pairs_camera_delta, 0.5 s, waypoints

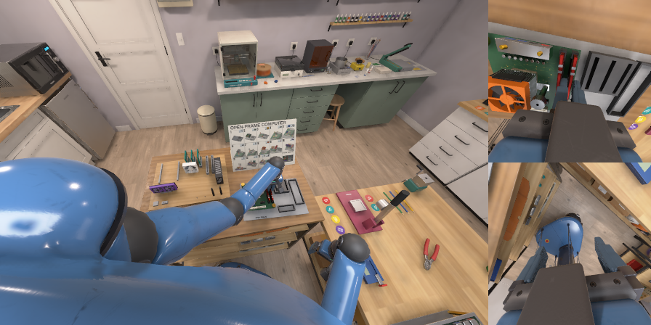R 317 384 649, 0 62 79, 82 45 -36, 94. L 149 145 930, 0 62 79, 99 -9 7, 12. Base. Head 20 52. Camera 1733, 0 -61 -79

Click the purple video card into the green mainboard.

R: position x=-1 y=+0 z=+0 | L: position x=+0 y=-17 z=-21 rotation rx=+0.0 ry=+0.0 rz=+0.0 | base forward=+0 left=+0 turn_left=+0.0 | head pan=-0.1 tilt=+0.0
